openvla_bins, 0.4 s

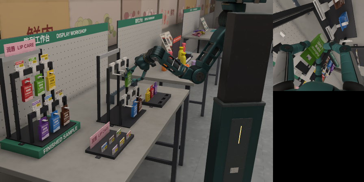R -33 -82 1644, -60 66 45, 4 59 -81, 48, tips 0 -36 152, 21 12 149, -32 18 152. Base. Camera 700, 3 -95 -32

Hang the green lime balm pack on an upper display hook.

110 127 135 128 128 128 57 128 128 128 128 128 128 128 127 127 128 128 128
